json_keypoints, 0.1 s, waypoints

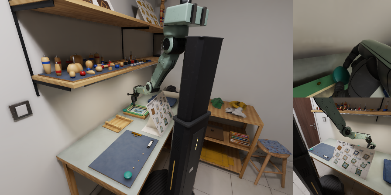R 740 -144 48, 1 0 -100, 91 -41 0, 24, tips 22 26 129, 23 85 131, 8 54 76, -13 51 68. Base. Camera -497 704 741, 71 -60 -38, -64 -77 3
{"arm": {"points": [738.7, -144.4, 168.2, 719.5, -134.9, 48.1, 759.6, -152.9, 48.3], "thumb": [22.3, 26.4, 129.2], "index": [22.9, 85.1, 130.7], "middle": [8.3, 53.9, 76.2], "ring": [-13.4, 51.3, 67.6]}, "base": [0.0, 0.0, 0.000]}

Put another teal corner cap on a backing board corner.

{"arm": {"points": [739.2, -143.5, 168.1, 719.0, -134.5, 48.2, 759.3, -152.5, 48.1], "thumb": [22.1, 25.5, 129.1], "index": [22.9, 85.7, 130.5], "middle": [8.3, 53.1, 76.8], "ring": [-13.3, 50.5, 68.1]}}
